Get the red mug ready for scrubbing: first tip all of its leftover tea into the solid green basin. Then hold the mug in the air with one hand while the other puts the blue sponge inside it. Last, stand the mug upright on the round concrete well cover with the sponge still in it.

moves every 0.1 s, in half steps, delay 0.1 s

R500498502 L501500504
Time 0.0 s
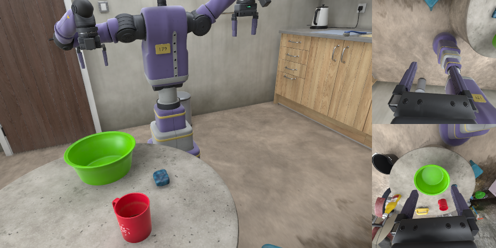C527 R413548467500600500595500531068e376526502 L549530482500600500405500468068e558483538

R503498495501506498500
R508496484504518493500 L500498502
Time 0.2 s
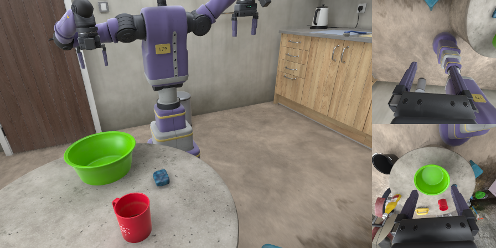C527 R413548467501600501595499530068e377525501 L550530483500600500405500468068e558483538

R516492465509532486500
R524488447511546479500
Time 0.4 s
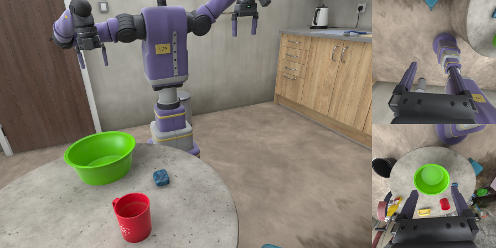C527 R415547463506600504598493518068e377523498 L550530482500600500405500468068e558483538

R527486434514558474500
R530486427515564470500
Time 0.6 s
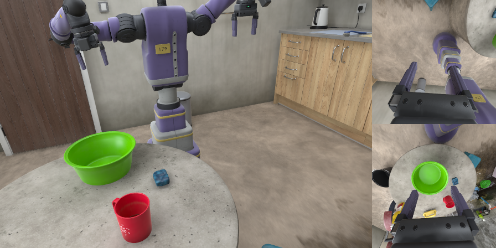C527 R418546455517598508598483495068e379519494 L550530482500600500405500468068e558483538

R533484424515566470500
R533482422515568470500
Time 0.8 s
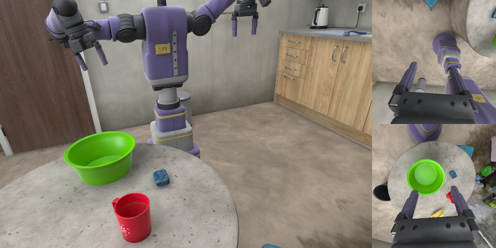C527 R422544446530595509592473470068e381516490 L549530482500600500405500468068e558483538

R532482420515570470500
R532482418515568470500
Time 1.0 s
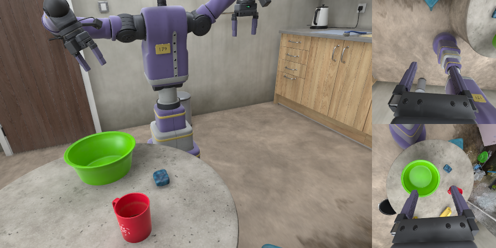C527 R425543437543590505577467445068e384513485 L549530482500600500405500468068e558483538

R532482418515568470500
R531482416515568470500
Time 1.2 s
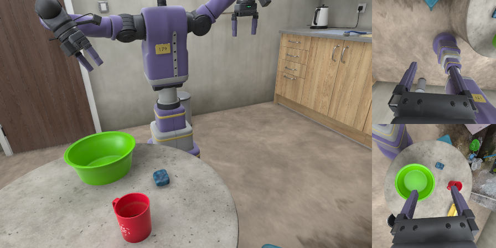C527 R429541428553585499556464425068e387510482 L549530482500600500405500468068e558483538

R529482417515568470500
R527482415515570470500
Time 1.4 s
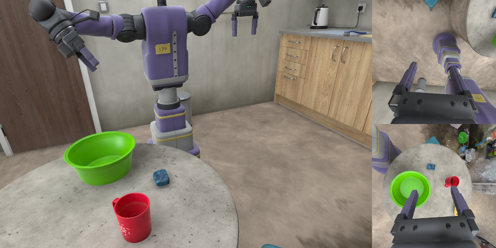C527 R432539418561578490530465412068e390509478 L549530482500600500405500468068e558483538

R527482415515570470500
R527480415513568470500
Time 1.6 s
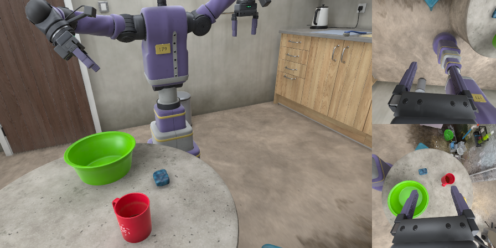C527 R435537408565572478502469405068e394508474 L549530482500600500405500468068e558483538

R527480415513568470500 L501500504
R525482416515570470500
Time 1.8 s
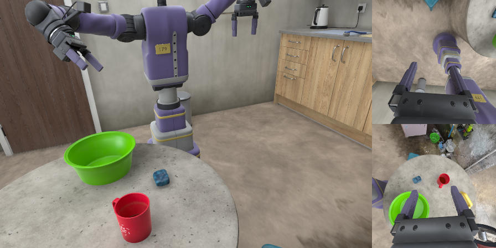C527 R438536398566567465475476406068e398507471 L549530482500600500405500468068e558483539

R522482421515566470500
R520482427514560472500
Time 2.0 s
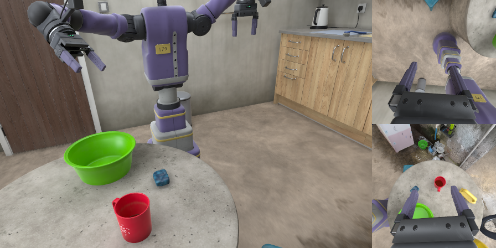C527 R440534389563562453450487415068e403507467 L550530482500600500405500468068e558483539

R515486443509550479500
R511490460506536484500
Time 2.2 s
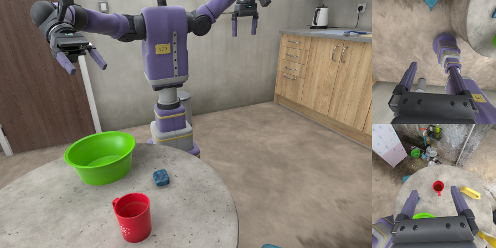C527 R442533382558560445433496426068e408506465 L550530482500600500405500468068e558483539

R507494480504520491500
R503496495499508496500
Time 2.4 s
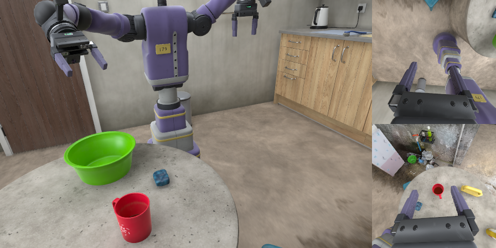C527 R443532379556559441427500431068e411506463 L550530482500600500405500468068e558483539

hold
hold
